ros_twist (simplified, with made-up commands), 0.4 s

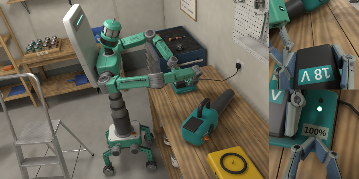R 650 -114 939, -8 49 -87, 99 16 1, 0. L 568 -108 966, 16 -90 -41, -99 -17 0, 69. Base. Camera 353 -1647 2057, -8 81 -58, 99 -1 -15

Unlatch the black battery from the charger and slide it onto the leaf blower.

right_twist: {linear: {x: 0.000, y: 0.001, z: -0.007}, angular: {x: 0.00, y: 0.00, z: 0.00}}
right_gripper: {position: 0.000}
left_twist: {linear: {x: 0.000, y: 0.002, z: 0.013}, angular: {x: 0.00, y: 0.00, z: 0.00}}
left_gripper: {position: 0.059}
cmd_vel: {linear: {x: 0.000, y: 0.000}, angular: {z: 0.000}}
